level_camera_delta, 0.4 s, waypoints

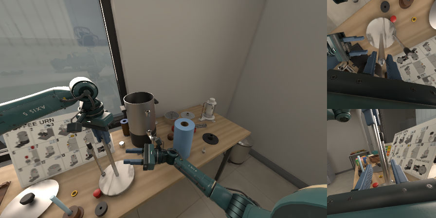R -163 432 319, -98 -17 -12, -12 0 99, 44. L -235 320 310, 0 100 1, -97 -1 25, 24. Base. Camera 593, 0 50 86, 100 0 0

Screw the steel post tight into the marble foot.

L500500500500479501507 B500500500
